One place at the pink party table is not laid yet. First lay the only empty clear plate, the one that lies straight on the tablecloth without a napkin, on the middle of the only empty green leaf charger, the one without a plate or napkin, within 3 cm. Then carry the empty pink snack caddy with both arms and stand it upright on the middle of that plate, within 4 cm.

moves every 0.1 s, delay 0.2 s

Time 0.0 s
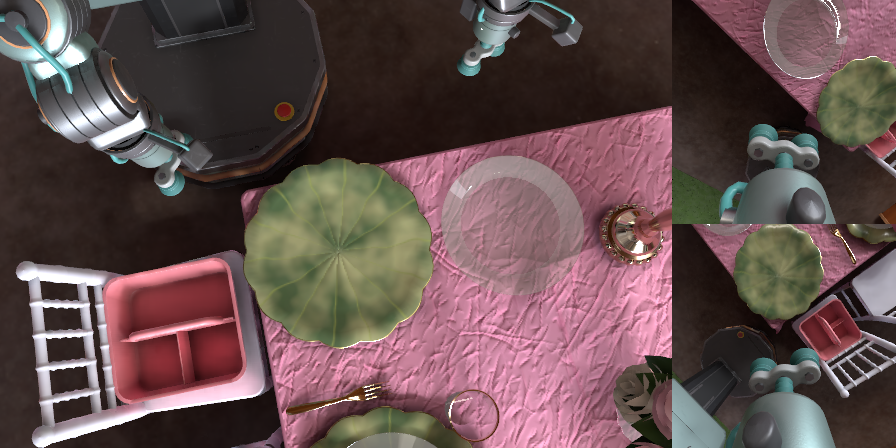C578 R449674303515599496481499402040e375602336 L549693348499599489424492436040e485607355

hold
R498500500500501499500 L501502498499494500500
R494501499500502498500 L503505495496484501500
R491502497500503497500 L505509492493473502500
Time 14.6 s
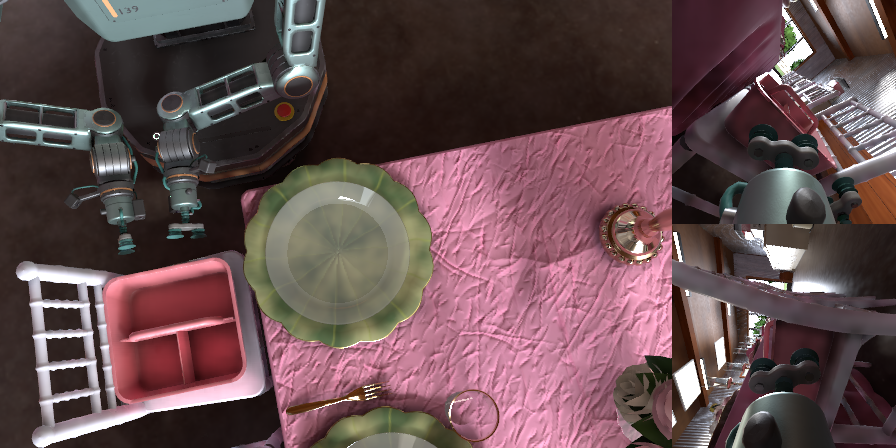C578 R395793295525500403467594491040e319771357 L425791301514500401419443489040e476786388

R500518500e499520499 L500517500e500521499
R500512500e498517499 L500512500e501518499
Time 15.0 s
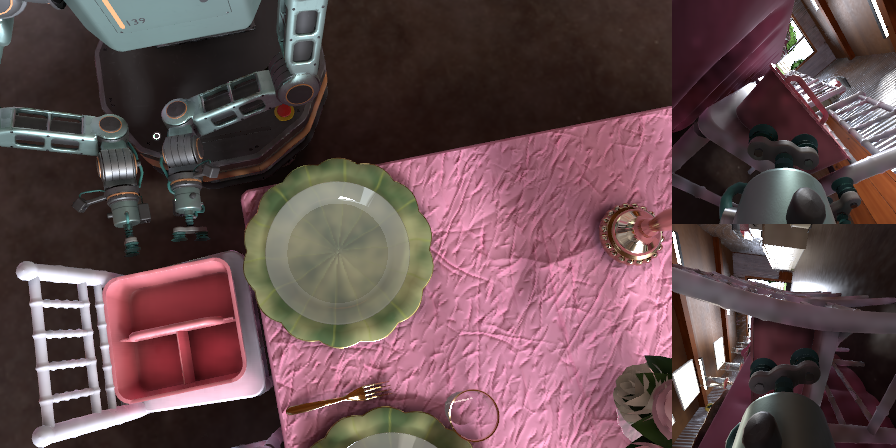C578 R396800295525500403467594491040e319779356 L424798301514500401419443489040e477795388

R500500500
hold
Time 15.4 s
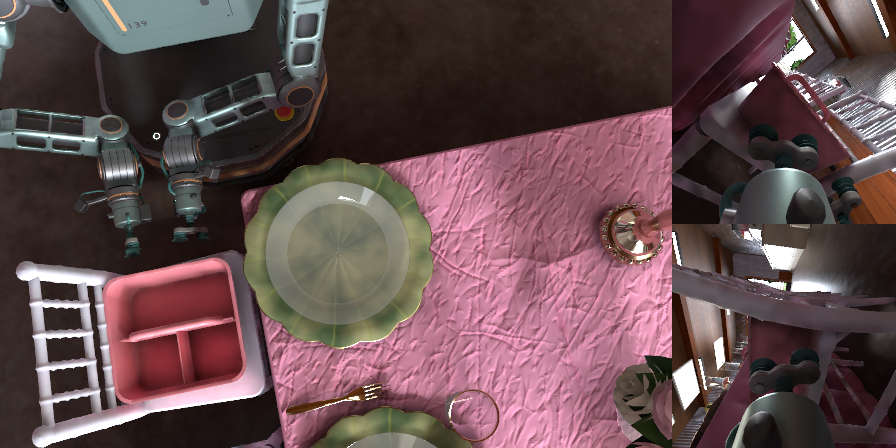C578 R396800295525500403467594491040e319779356 L424798301514500401419443489040e477795387

R504501474e502503503 L504500474e494500501
R505501468e504503500 L506501468e495498494
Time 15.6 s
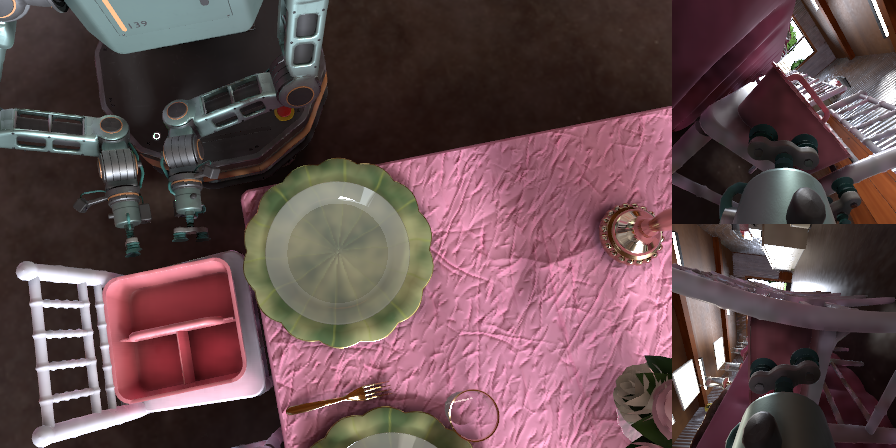C578 R396800293525500403467594491040e319780357 L425798299514500401419443489040e476795388

R506501470e506501494 L507501470e500494483
R507500477 L508500476e504494482
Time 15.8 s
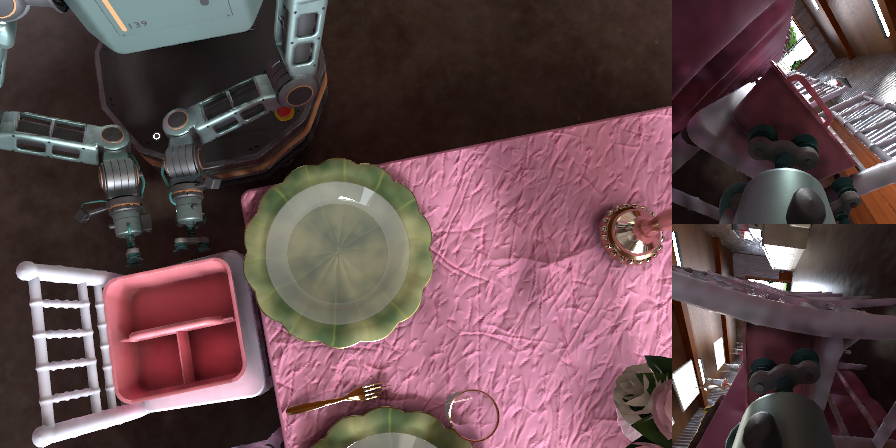C578 R397800286524500403467594491000e320780357 L426798292514500401419443488000e475795387

R507500485 L508500485
R505500493 L505500493
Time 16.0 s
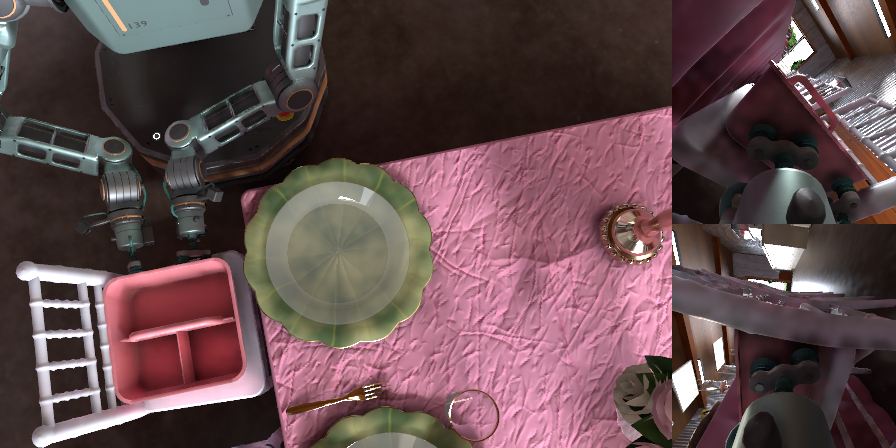C578 R399800281525500403467594491000e321780355 L427798287514500401419443488000e475793383

hold
hold
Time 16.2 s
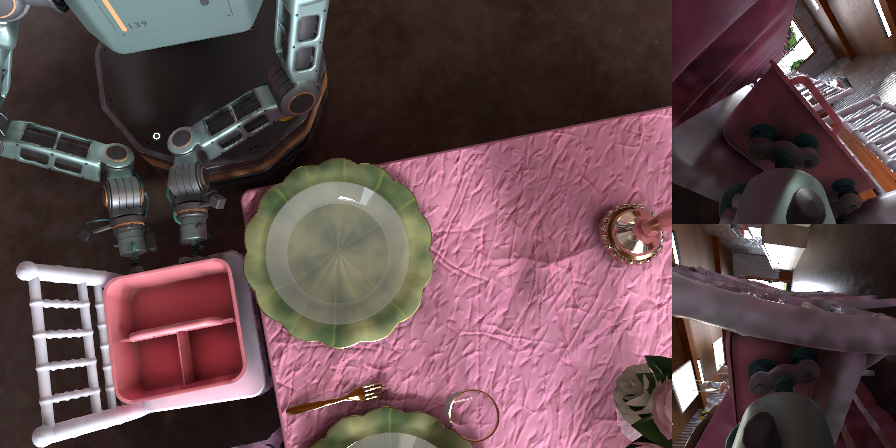C578 R400800279524500403467594491000e323781354 L428798285514500401419443488000e476793382

hold
R499498501 L501498500
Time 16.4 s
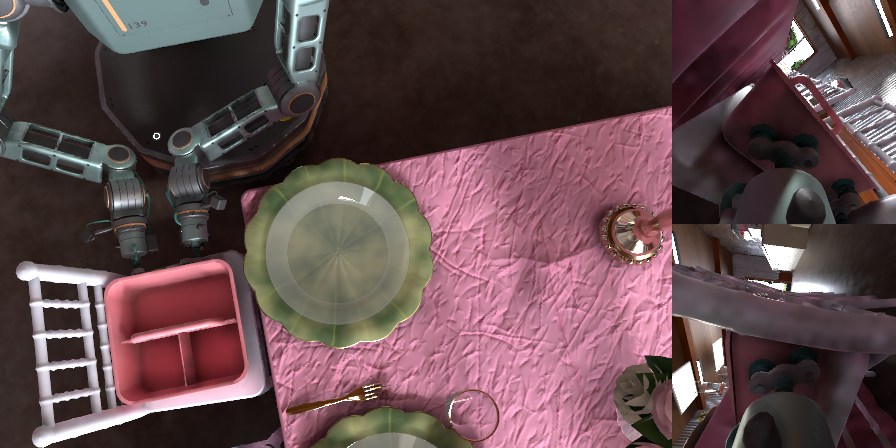C578 R400800279524500403467594491000e323781354 L428798285515500401419442488000e476793382

R499493501e497492500 L501493500e502494499
R499486500e497484500 L501487500500500500500e501486499
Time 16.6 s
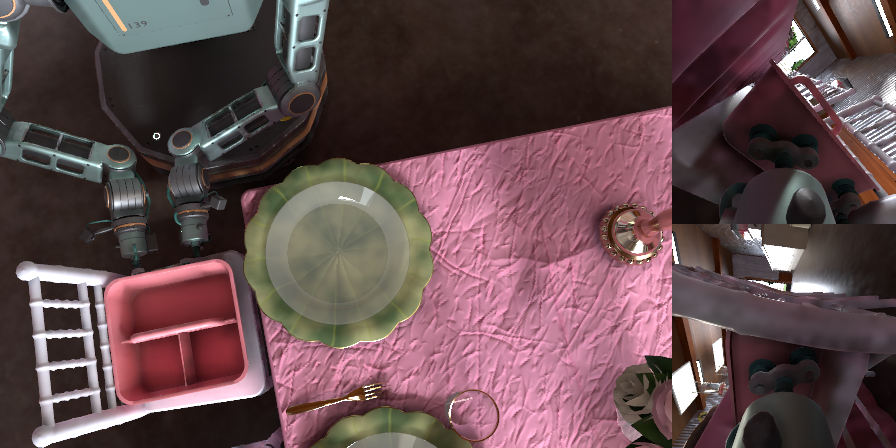C578 R400800279524500403467594492000e323781354 L428798285514500401419443488000e476793382

R499480500e497478500 L501480500e501480500
R499475500e496476499 L501475500e502478499
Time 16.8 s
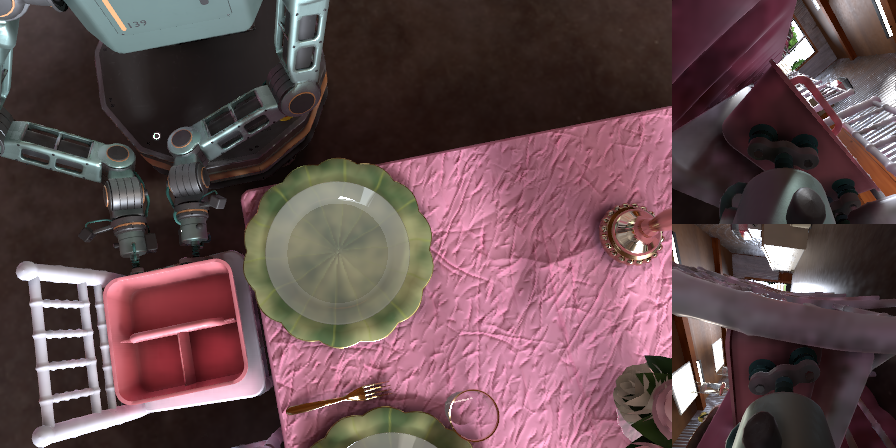C578 R400797279524500403466594492000e323778354 L429795285515500401419442488000e476790382

R499473501e496475499 L501473500e503478499
R499476501e497476499 L501476500e503478500
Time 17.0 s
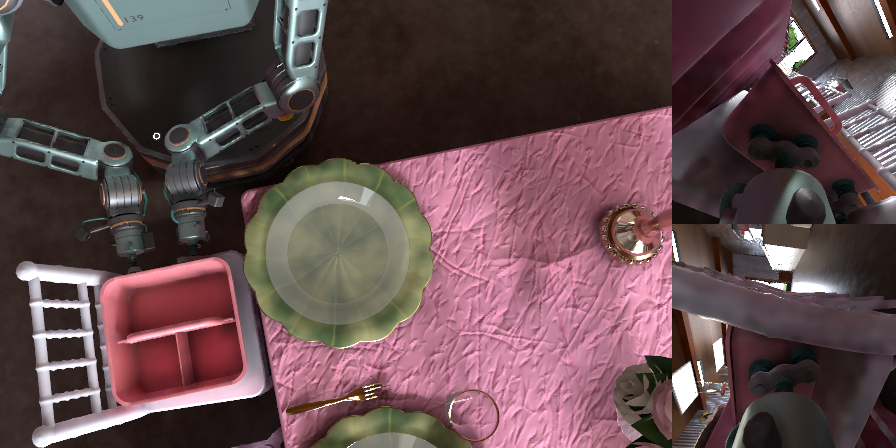C578 R400792279524500403467594492000e323774354 L428790285515500401419442488000e476786381

R499477500e497477500 L501477500e502479500
R499479500e498478500 L501480499e502479500
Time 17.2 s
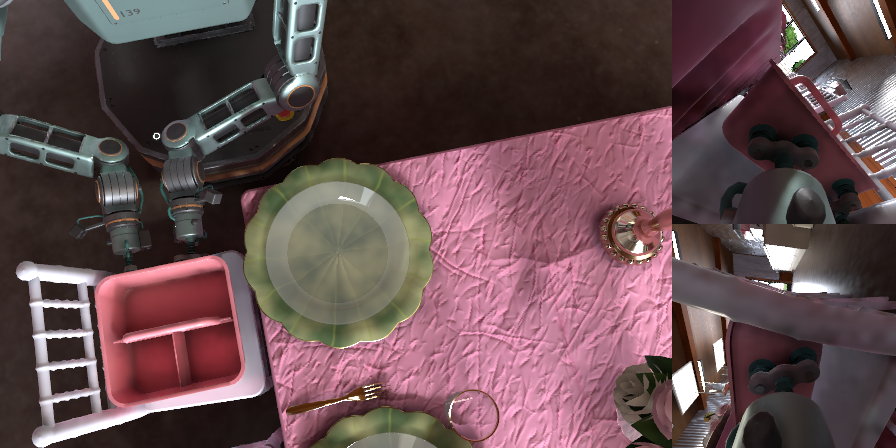C578 R400787279524500403466594492000e323769353 L428784285515500401419442488000e476781381

R499480500e498478500 L501480500e502479500
R500479501500499499500e498477500 L501479500e502479500
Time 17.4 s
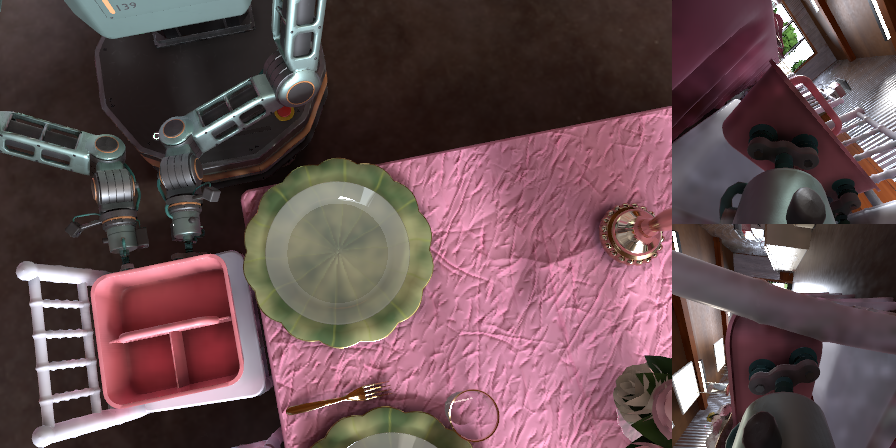C578 R400782279524500403466594492000e322764353 L428780285515500401419442488000e476777381

R499478501e497477500 L501478500e502479500
R499478500e497477500 L501479500e502479500
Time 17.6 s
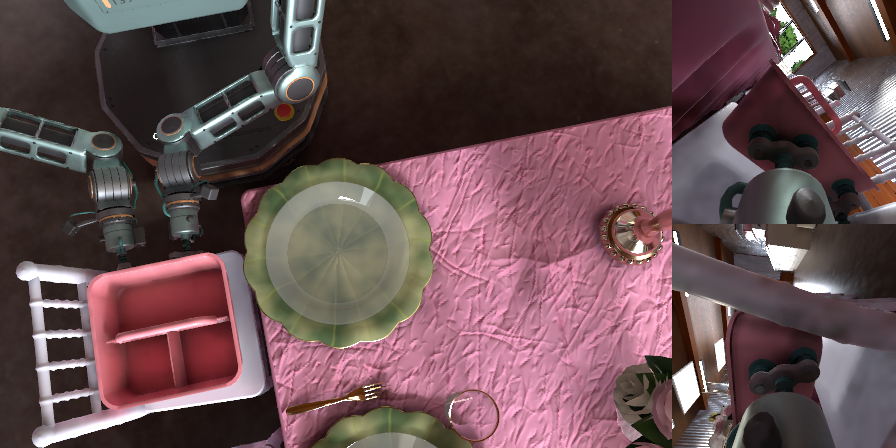C578 R400778279524500403467594492000e323760353 L429776285515500401419442488000e476772381

R499479500e497477500 L501479500e502479500
R499479500e498477500 L501480500e502479500
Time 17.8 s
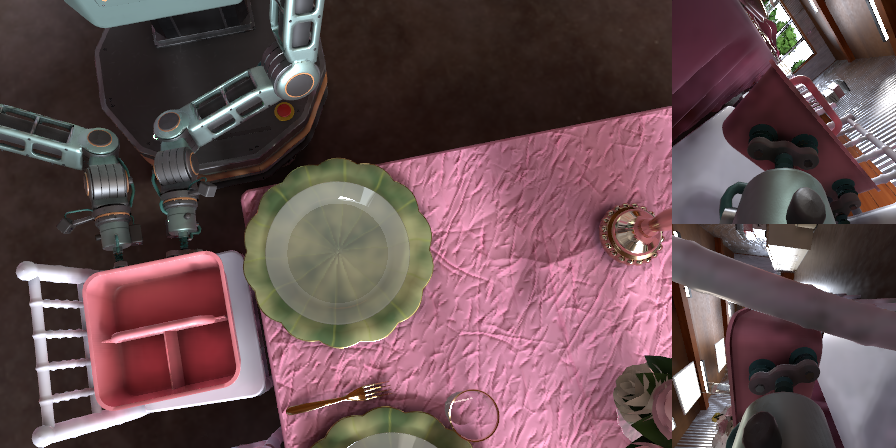C578 R400773279524500403467594492000e323755353 L429771285515500401419442488000e476768381

R499481501e498478500 L501481500e502479501
R499486501e499480501 L501486500e501481502
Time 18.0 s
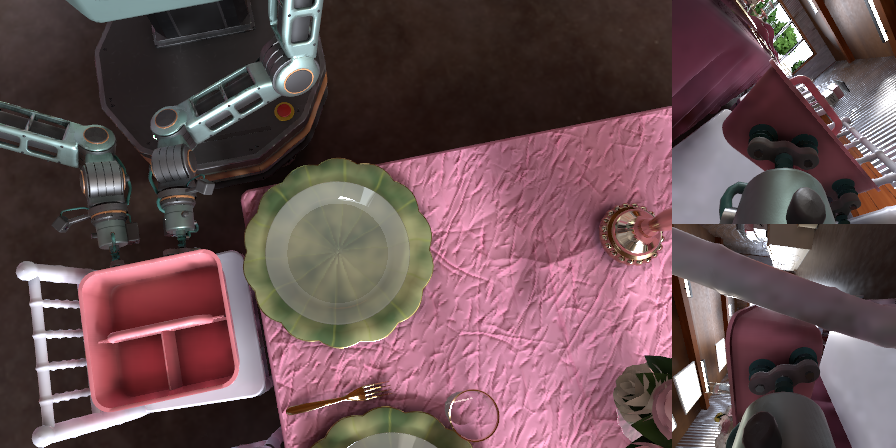C578 R400769279524500403467594491000e323751353 L429767285515500401419442488000e476763381

R499493500e499488501 Le501489501
hold
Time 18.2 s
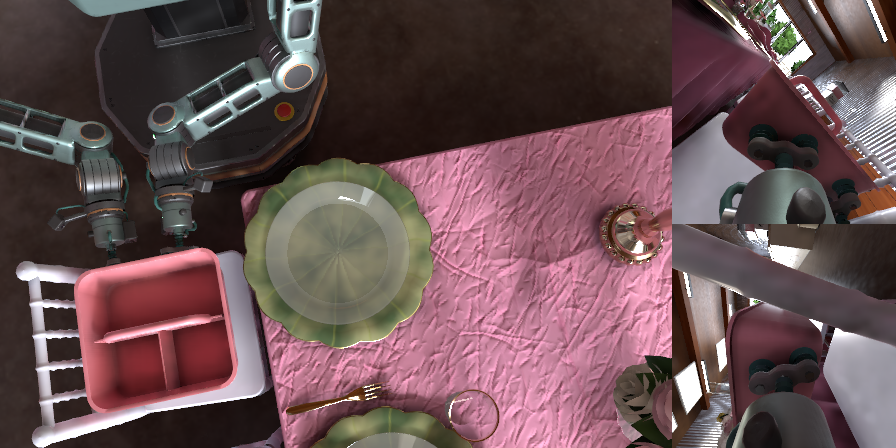C578 R400766279524500403467594491000e323747354 L429763285515500401419443488000e476759382

hold
hold
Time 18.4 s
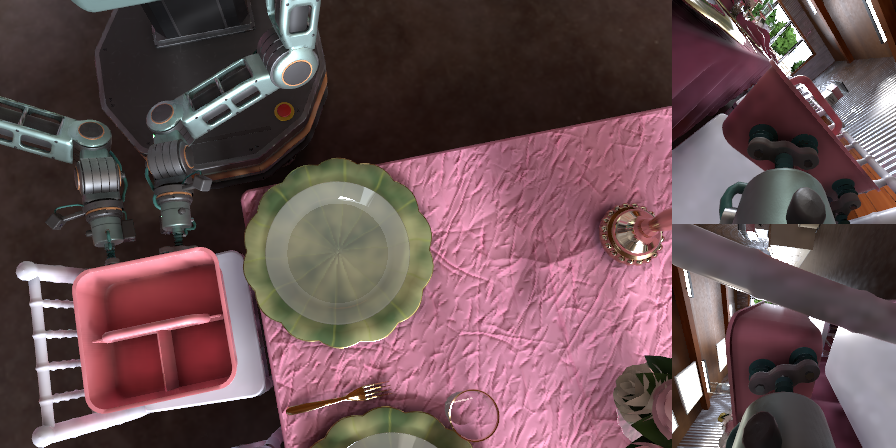C578 R400765279524500403467594491000e323746354 L428763285515500401419442488000e476758382

L501499500
R499498501 L501498500
R500487500 L502488500
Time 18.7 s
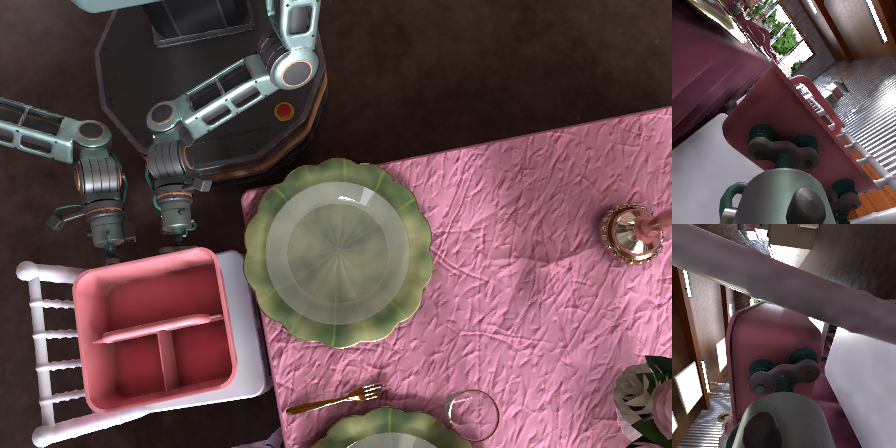C578 R400765279524500403467594491000e323746354 L428763285515500401419442488000e476758382

R502473500 L502473500e504500500
R504458500 L504458500500500500500e501501503
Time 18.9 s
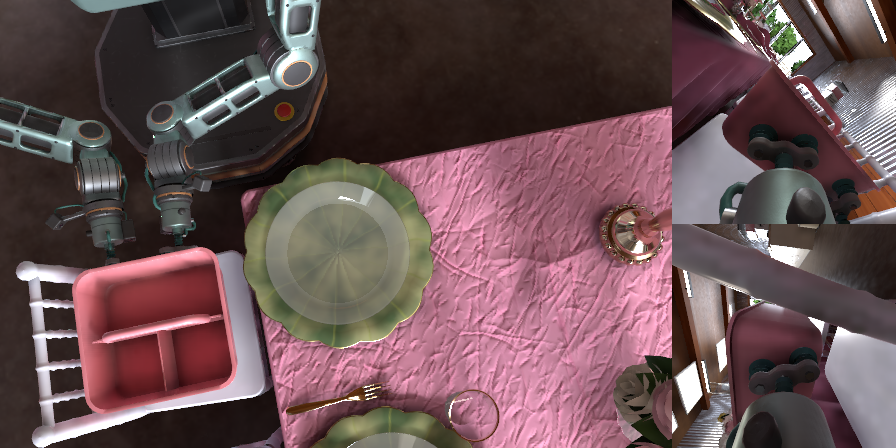C578 R400765279524500403467594492000e323746353 L428762285515500401419443488000e476758381

R506449500500498500500 L505449502e498501503
R512446501500497499500 L510446504499498500500e495501504
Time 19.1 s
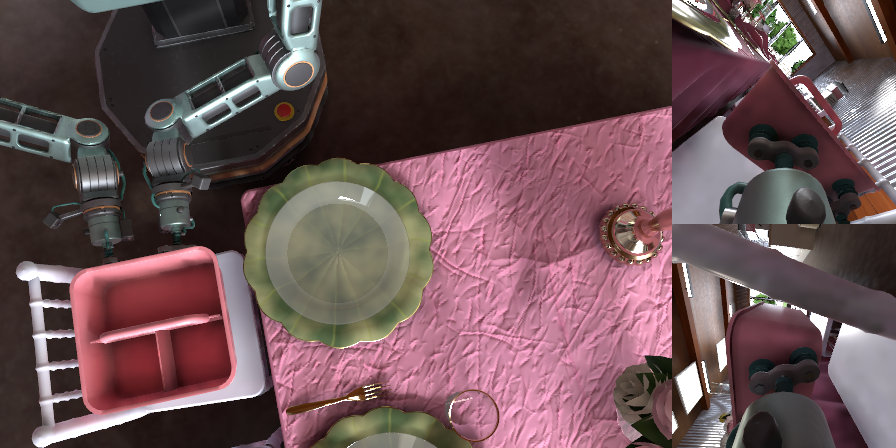C578 R400758279524500403467594492000e321744352 L429756285515500401419443487000e477758382

R519447503499496499500 L517447506499497500500e497501502
R530455506499494499500 L527455510499496501500e498504510
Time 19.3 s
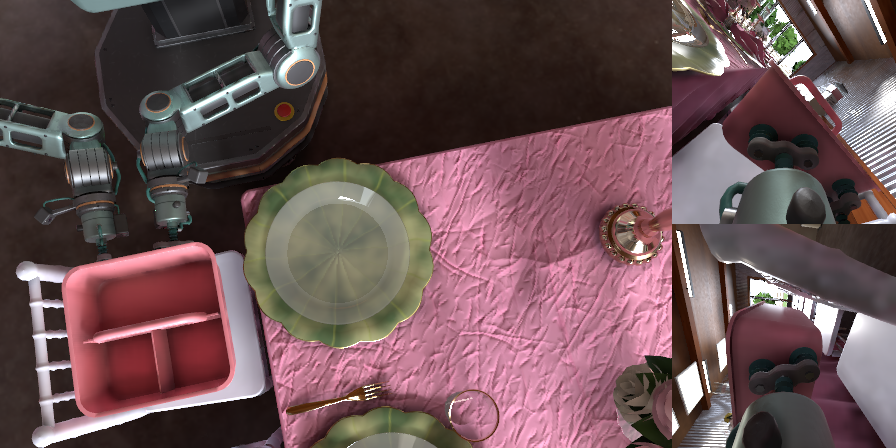C578 R402747279525501403466594492000e321742349 L431745286516501401419443486000e475758382

R541465508500493499500 L537465514499495501500e498507520
R550479511500491499500 L545478519499493501500e502509527
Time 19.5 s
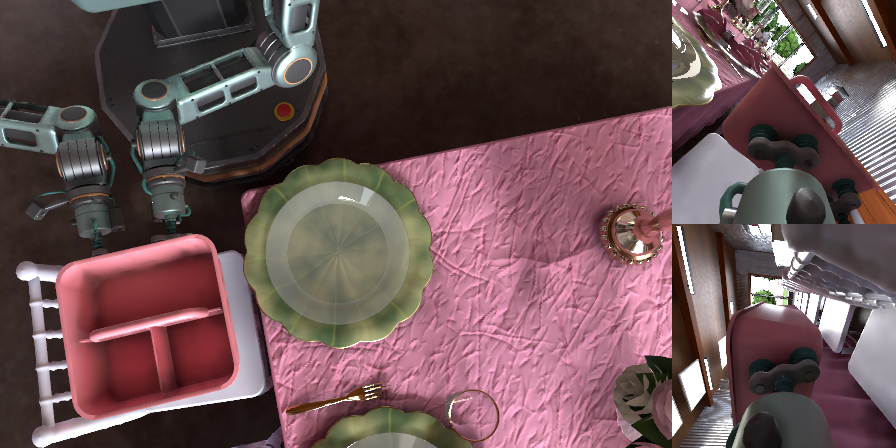C578 R406736280527500404467594491000e324742346 L435734287519500402419443484000e475759384

R555491513500490499500 L549490521499492501500e508509529
R556499515500490499500 L550498524499491501500e510509534
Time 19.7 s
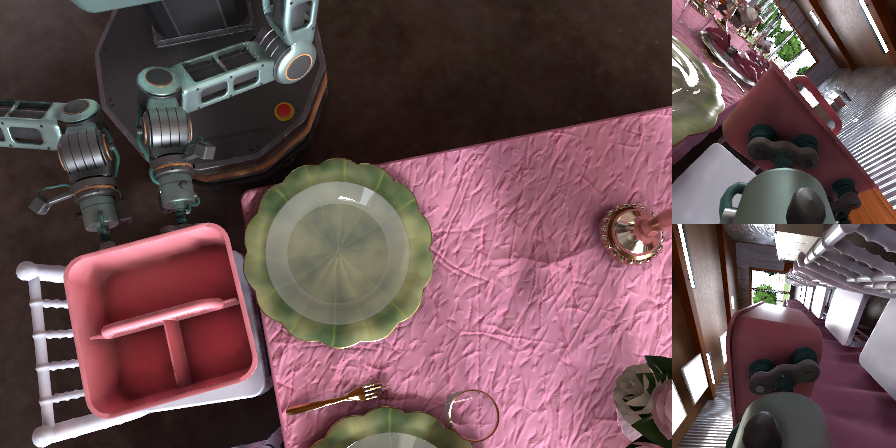C578 R415730282532500405467594489000e332744343 L444728290523501403420443480000e475761389

R556502517500489499500 L550500526499491501500e513508532
R555503520501489499500 L548501529499491501500e516507529
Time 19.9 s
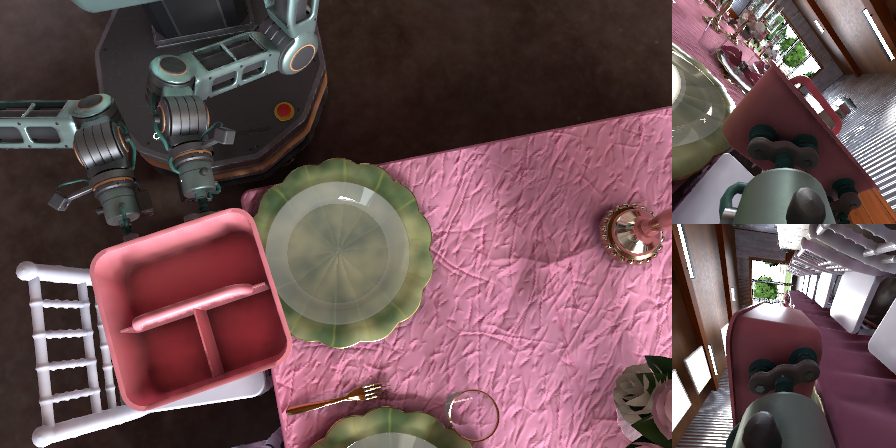C578 R426729285538500408468594487000e340747342 L455726295530501405422443475000e477763396

R554503522501489499500 L546502530499491501500e510506535
R553504524501489499500 L545503532499491501500e508504538
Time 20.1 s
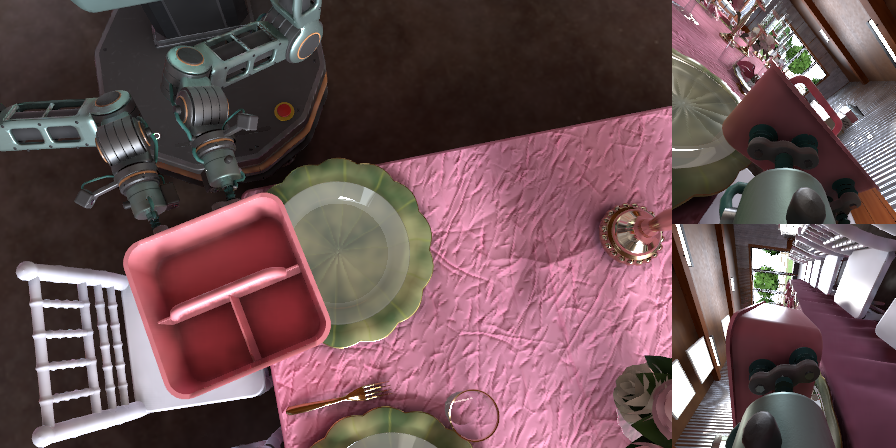C578 R438729288545500411469594484000e347749341 L465727301536500407423444470000e480764402

R552505525501489499500 L544504533499490501500e513502535
R548509522501490499500 L540508528499492501500e522501528
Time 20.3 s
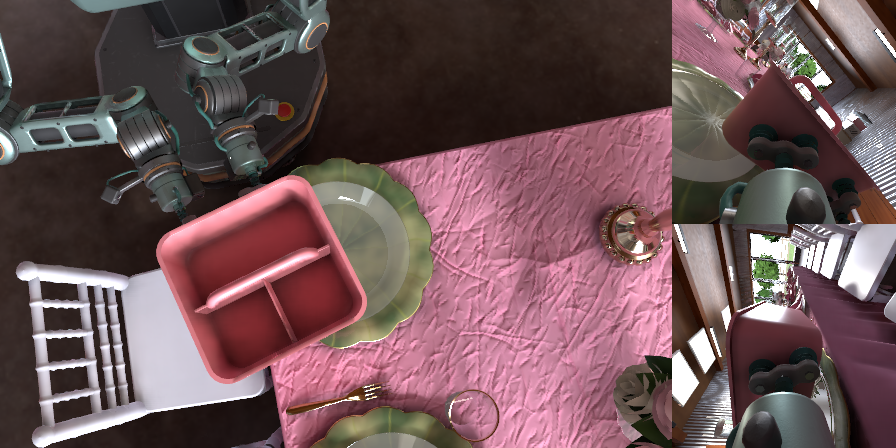C578 R449730293551500414470594482000e354750341 L476727307543500410426444464000e482765410

R541513517500493499500 L535512521499495501500e527500524
R528517511 L524516512
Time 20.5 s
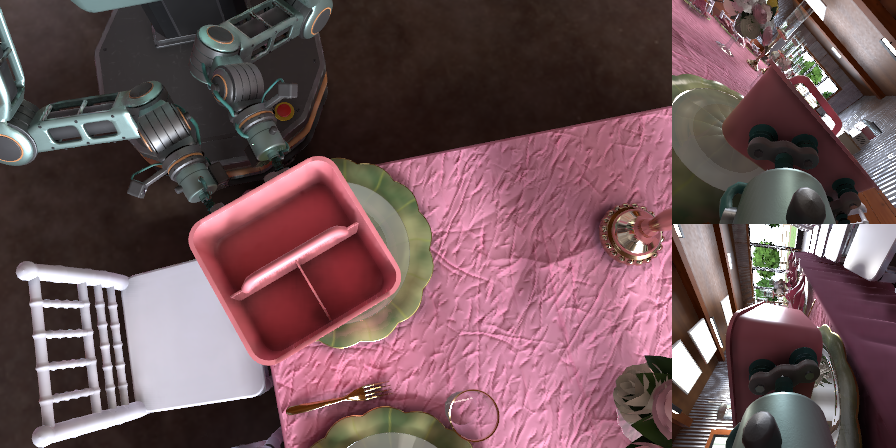C578 R459731298557500418472594480000e361751342 L485729314550501413428444459000e486765416

R515518506501498500500 L513517505499500502500
R506513502 L504513501
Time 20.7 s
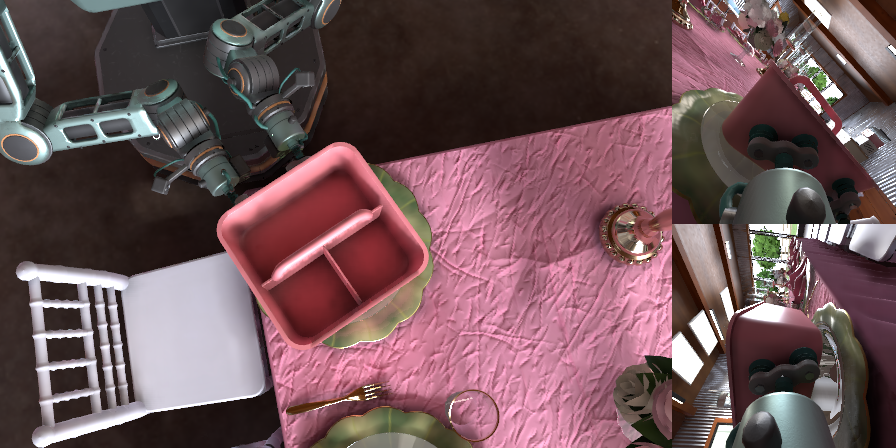C578 R467733301560499420473594479000e365752343 L492731318552500415429444456000e491765420

hold
R500502501 L498501499
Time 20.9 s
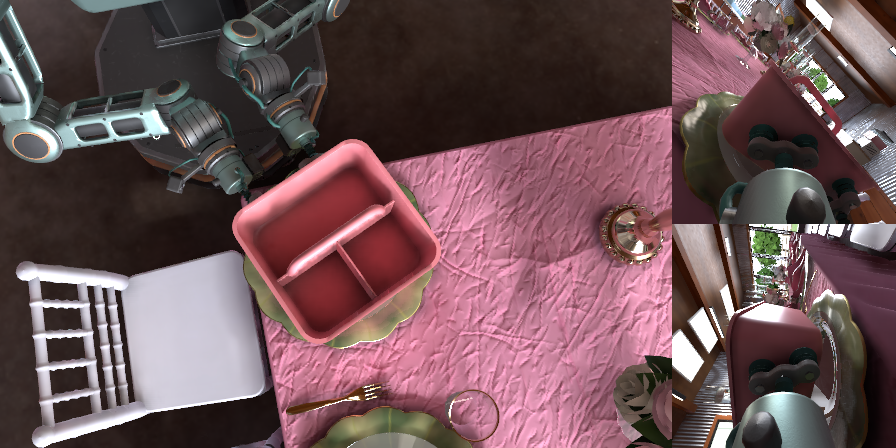C578 R469737302560500420472594479000e366752343 L494735319553500415430444456000e494765421

hold
hold
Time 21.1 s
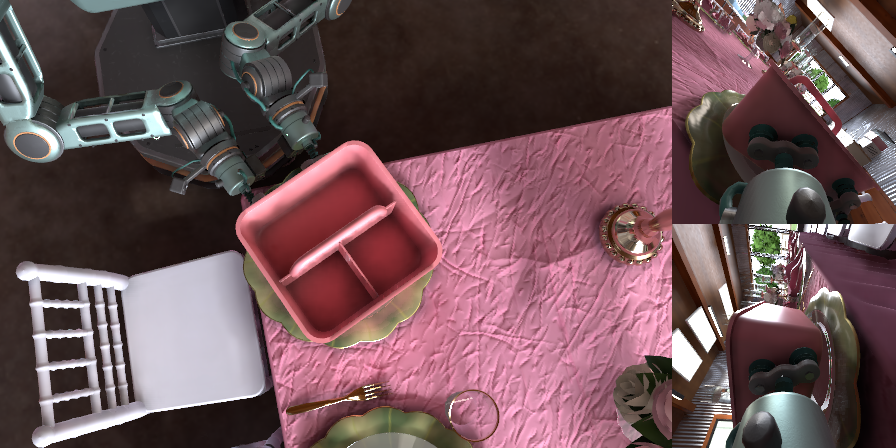C578 R469738302560500420472594479000e366752343 L494735319553501415430444456000e494765422

R500503501 L498502499
R500506501 L498505499
R500507500 L498506498
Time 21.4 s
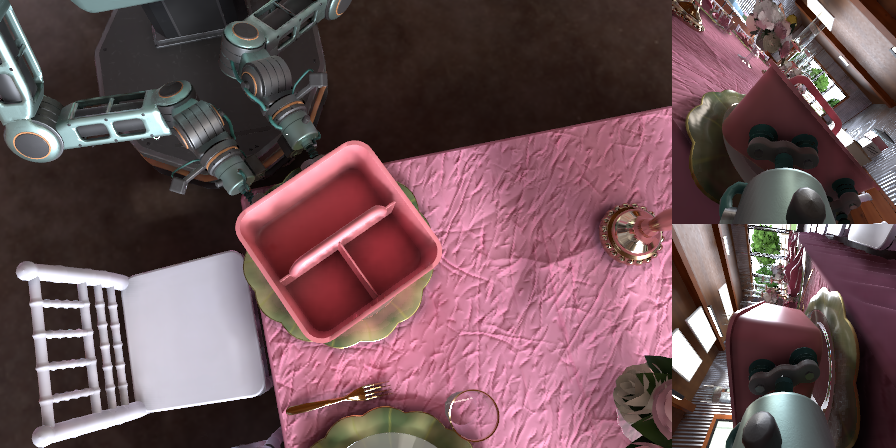C578 R469738302560500420472594479000e366752344 L494736319553501415430444456000e494765422

R500507500 L498506498
R500507501 L499506499
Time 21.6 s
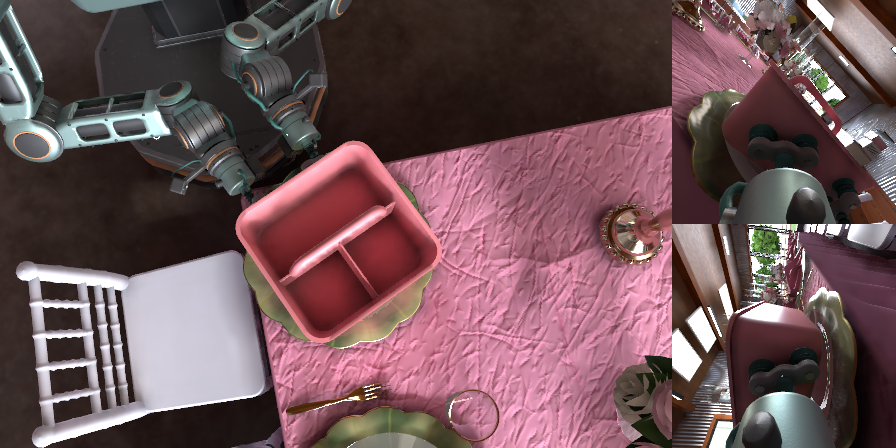C578 R469739302560500420472594479000e366752344 L494737319553500415430444456000e494765422

R500507501 L499506499
R500507501 L498506499
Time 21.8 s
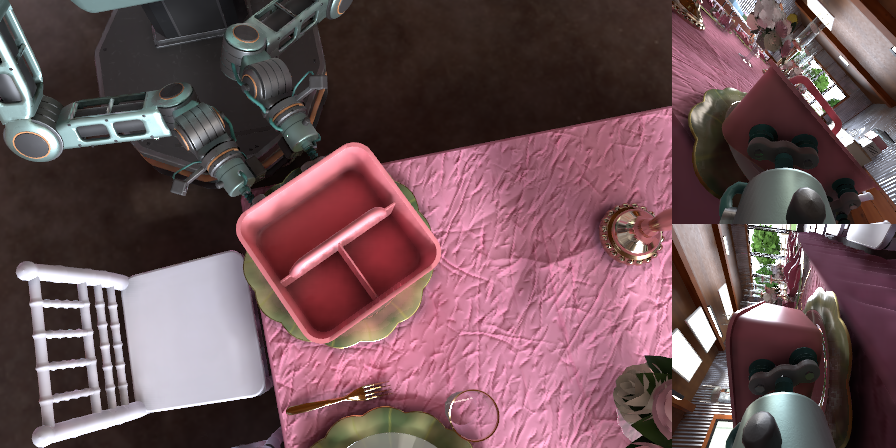C578 R469740301560500420472594479000e365752344 L494738319553500415430444456000e495764422

R500507501 L498506499
R500500500500500500500 L500500500500500500500
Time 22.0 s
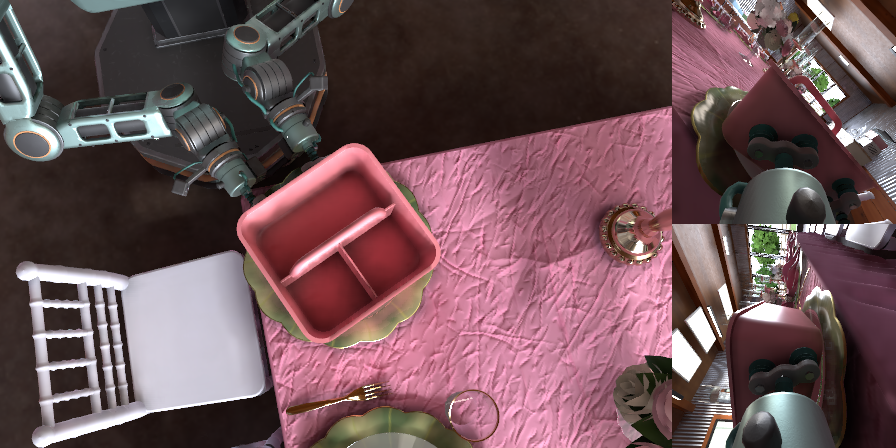C578 R469741302560500420472594479000e365753344 L494739319553500415430444456000e496764423

R500498500501500500500 L500498499500500501500
hold
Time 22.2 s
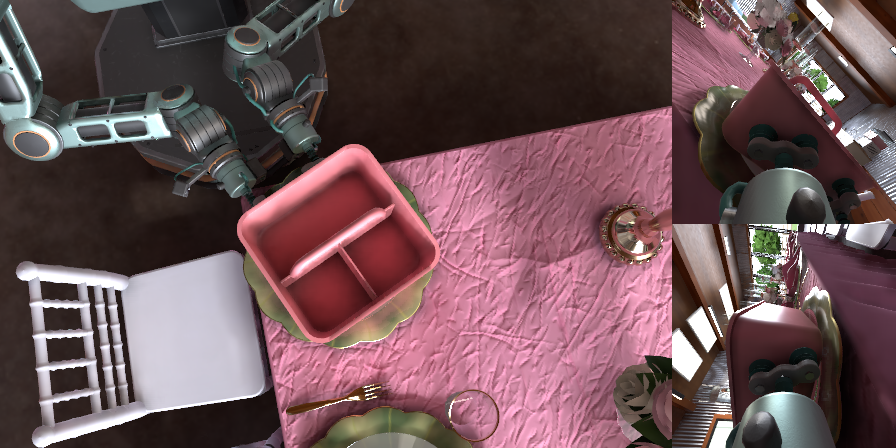C578 R469742302560499420473594478000e365753344 L494740319553499415430444457000e496764423

hold
R500500500 L499500499
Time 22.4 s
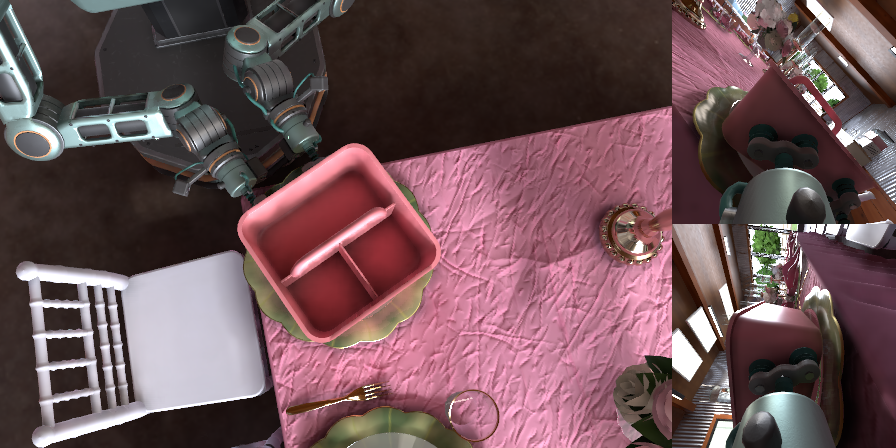C578 R470741302560500420472594479000e366753344 L494739319553500415430444456000e496764423

hold
R500500500501499499530 L499500499499501501530
R500500501 L498500499
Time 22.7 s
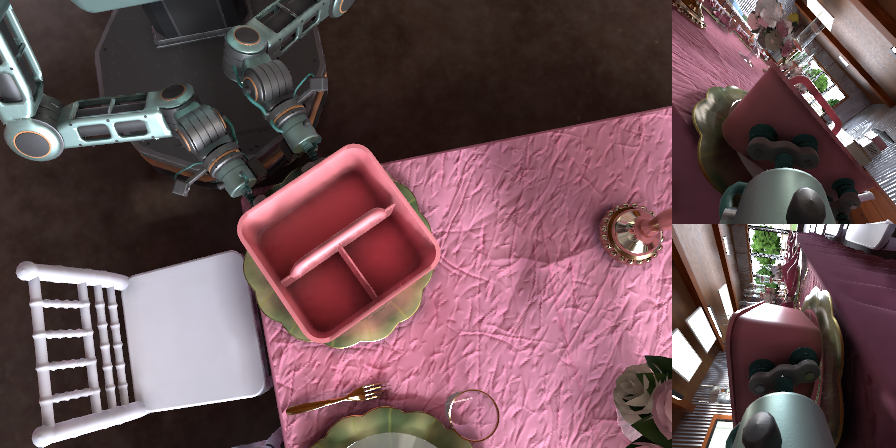C578 R469741302560500420472594479000e366753344 L494739319553500415430444456000e496764423

hold
hold
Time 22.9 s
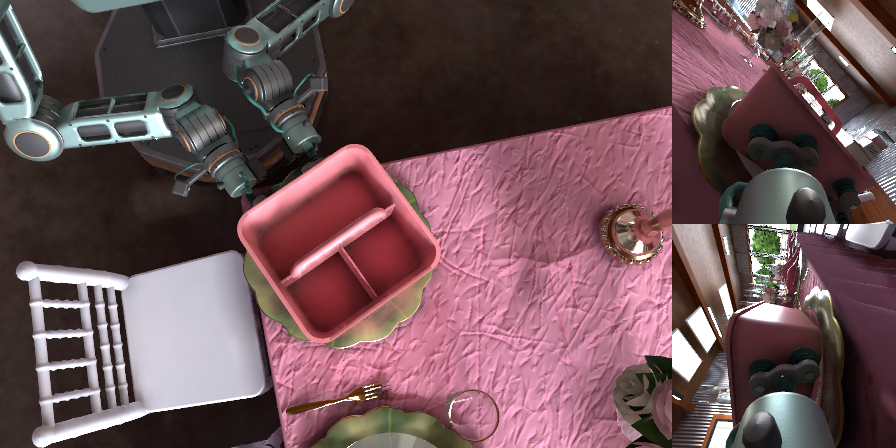C578 R469741302560500420472594479000e365752344 L494739319553500415430444456000e496764423

hold
hold
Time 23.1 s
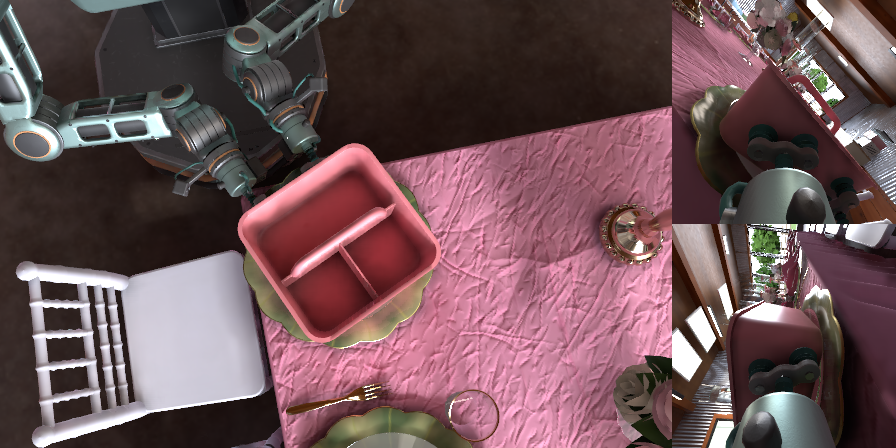C578 R470741302561500421473594479040e365753344 L494739319552500415430443457040e496764423

hold
hold
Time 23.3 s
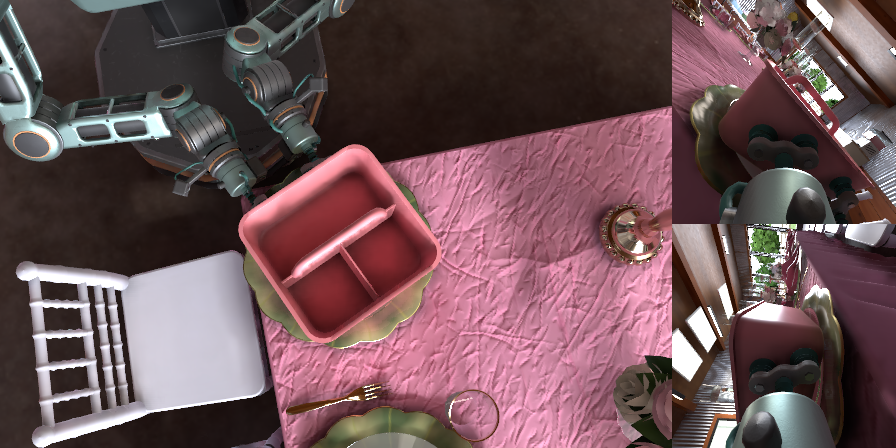C578 R470741302561500421473594479040e365753344 L494739319552500415430443457040e496764423

R492500509 L494500510
R484500519 L487500522
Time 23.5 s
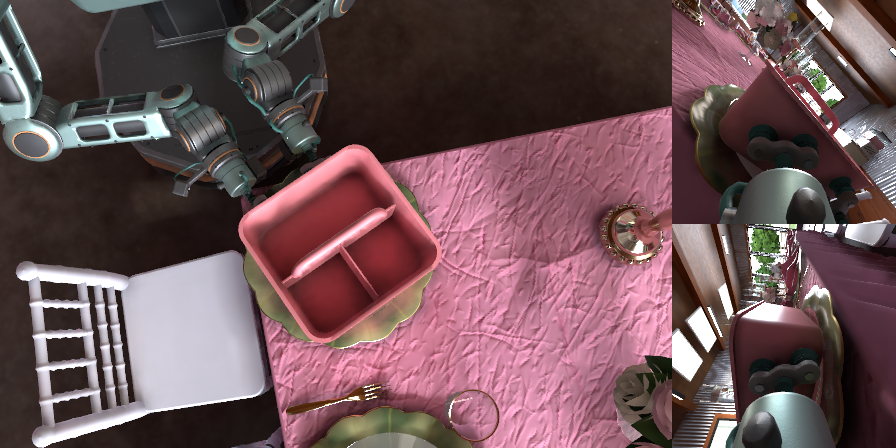C578 R470741302561500421473594479040e365752344 L494739319552500415430443457040e496764423

R477500527 L483500532
R473502529 L483501537e488494536
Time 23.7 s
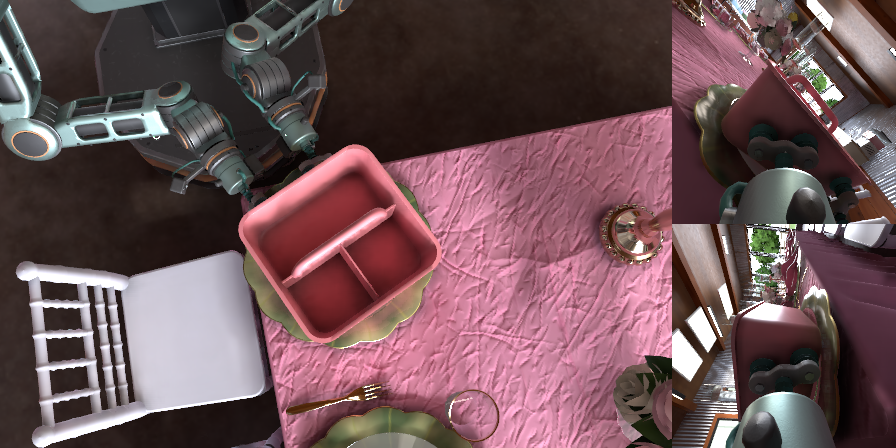C578 R466741305561500421473594480040e363754346 L491739323552500415430443457040e495764426

R472502528 L485502538e483491546
R473502527499500500500 L486501536e484488545
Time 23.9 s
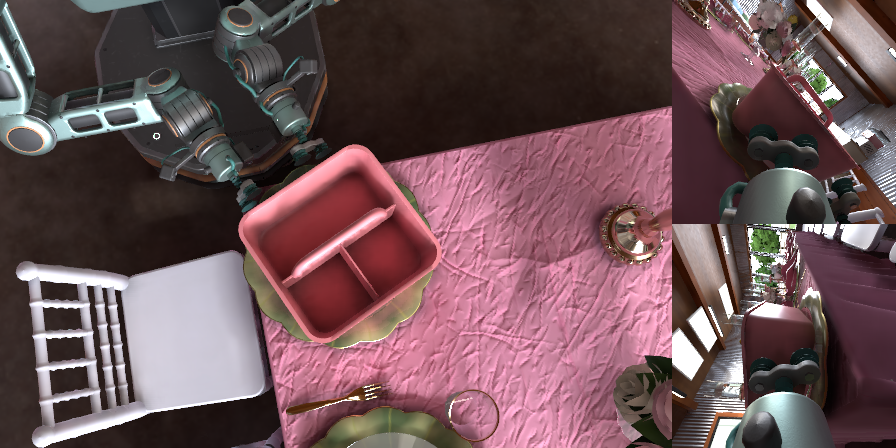C578 R461742312561500421473594480040e358755349 L488740330552500415430443457040e492763434

R477502522 L489501530e491489534
R483502516 L492501523e497491523
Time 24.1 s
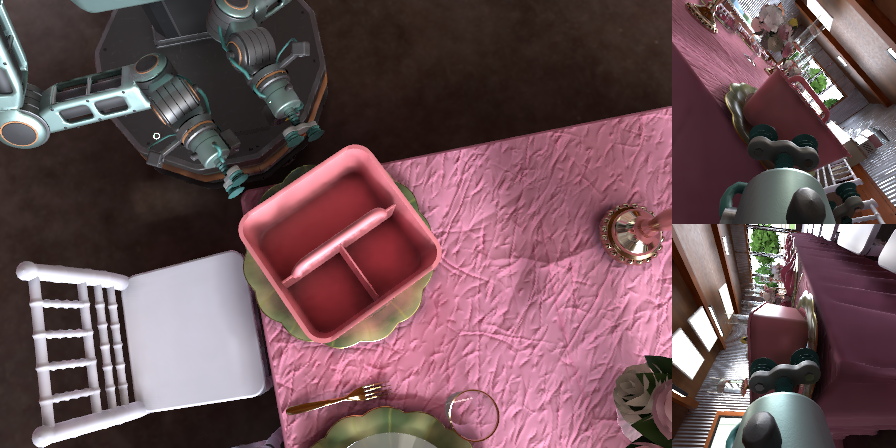C578 R455742317561500421473594479040e353756353 L485740338552500415430443457040e489761443

R491501508 L496501512
R497500503 L499500504
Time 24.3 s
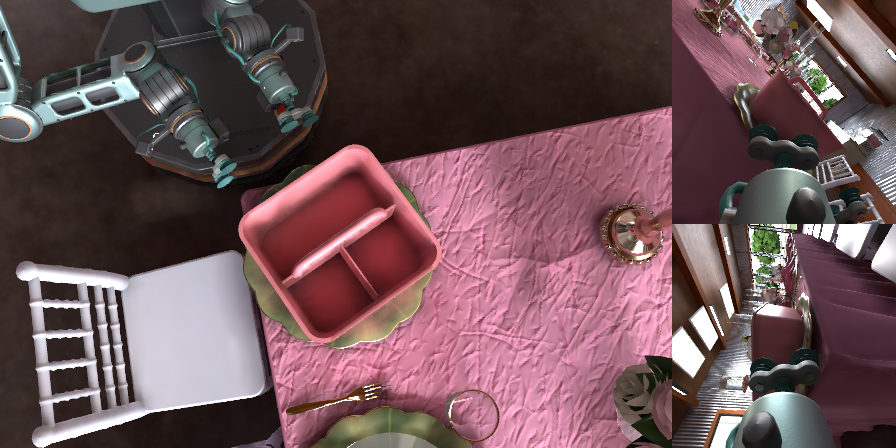C578 R451743321561500421473594479040e350757356 L483740343552500415430443457040e488759449

L500500500
hold
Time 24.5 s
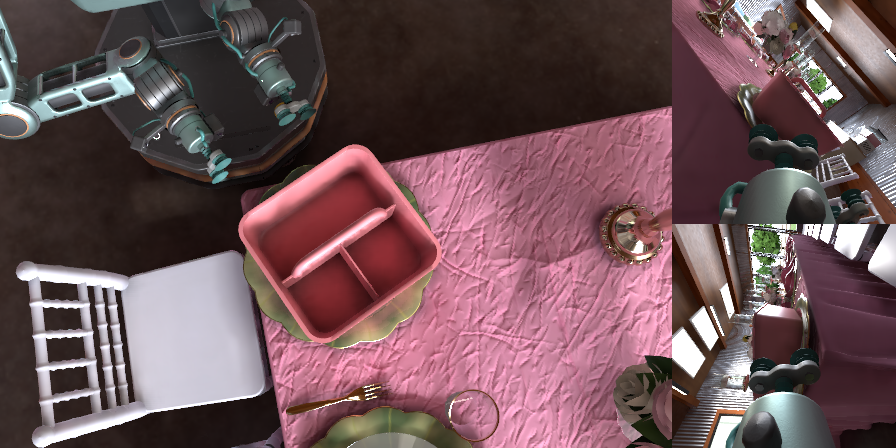C578 R450743322561500421473594479040e349757356 L483740344552500415430443457040e488758450

hold
hold
